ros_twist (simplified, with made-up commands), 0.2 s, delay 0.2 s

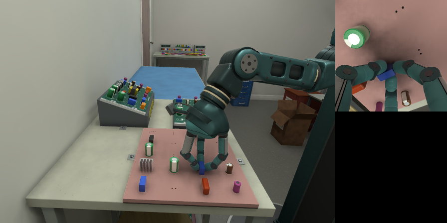R 462 -69 805, 0 0 -100, -100 -8 0, 13, tips 0 -16 153, 11 6 153, -14 8 153. Base. Camera 696 234 1100, -38 -83 -40, -91 41 3

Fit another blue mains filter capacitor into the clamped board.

twist: {linear: {x: 0.000, y: 0.000, z: 0.011}, angular: {x: 0.00, y: 0.00, z: 0.00}}
gripper: {position: 0.000}
thumb: {thumb_x: 0.000, thumb_y: 0.000, thumb_z: 0.000}
index: {index_x: 0.000, index_y: 0.000, index_z: 0.000}
middle: {middle_x: 0.000, middle_y: 0.000, middle_z: 0.000}
cmd_vel: {linear: {x: 0.000, y: 0.000}, angular: {z: 0.00}}
